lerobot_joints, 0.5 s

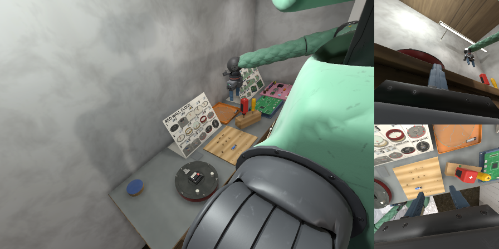R joints 50 86 -63 116 82 -79 30, 591 -569 304, 0 -1 -100, -1 -100 1, 62. L joints 2 7 -66 60 26 105 141, 378 -93 -36, 46 -13 88, -27 -96 0, 0. Torso joints 895. Base. Camera 68 314 888, 61 -52 -60, -72 -67 -16
{"right_j1.pos": 50.0, "right_j2.pos": 86.4, "right_j3.pos": -63.0, "right_j4.pos": 115.9, "right_j5.pos": 81.6, "right_j6.pos": -78.7, "right_j7.pos": 30.3, "right_grip.pos": 56, "left_j1.pos": 1.7, "left_j2.pos": 7.1, "left_j3.pos": -66.4, "left_j4.pos": 60.2, "left_j5.pos": 26.2, "left_j6.pos": 104.6, "left_j7.pos": 141.0, "left_grip.pos": 0, "t1.pos": 895.0, "forward.pos": 0.0, "left.pos": 0.0, "turn_left.pos": 0.0}

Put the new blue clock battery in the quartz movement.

{"right_j1.pos": 50.1, "right_j2.pos": 84.6, "right_j3.pos": -67.4, "right_j4.pos": 130.3, "right_j5.pos": 75.9, "right_j6.pos": -78.8, "right_j7.pos": 46.8, "right_grip.pos": 56, "left_j1.pos": 1.7, "left_j2.pos": 7.0, "left_j3.pos": -66.4, "left_j4.pos": 59.9, "left_j5.pos": 26.3, "left_j6.pos": 104.7, "left_j7.pos": 141.1, "left_grip.pos": 0, "t1.pos": 895.7, "forward.pos": 0.0, "left.pos": 0.1, "turn_left.pos": 0.0}
